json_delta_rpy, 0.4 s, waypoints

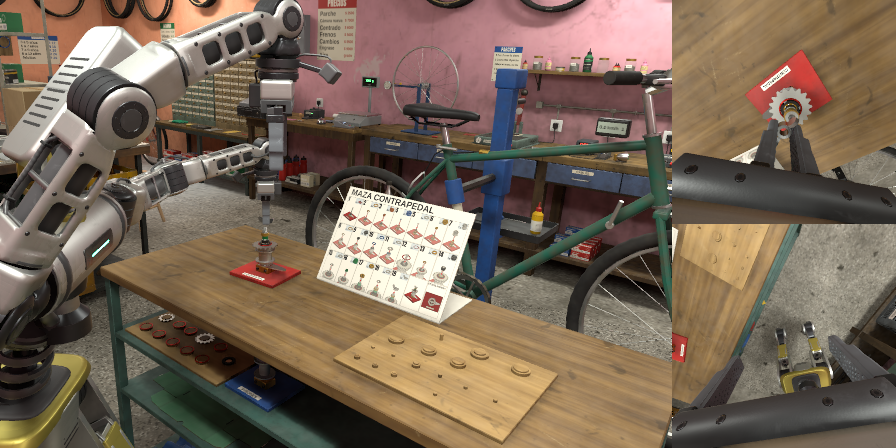R 403 26 497, 0 0 -100, 0 -100 0, 110. L 329 677 184, 0 0 -100, -8 100 0, 17. Base. Camera 454 -848 661, 5 95 -31, 100 -4 3

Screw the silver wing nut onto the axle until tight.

{"right": {"position": {"x": 0.3, "y": -0.3, "z": -0.1}}, "left": {"position": {"x": -4.6, "y": 10.4, "z": 0.3}, "rotation": {"roll": 0.2, "pitch": 0.2, "yaw": 1.9}, "grip": 0.00}, "base": {"forward": 0.2, "left": -0.1, "turn_left": 0.0}}
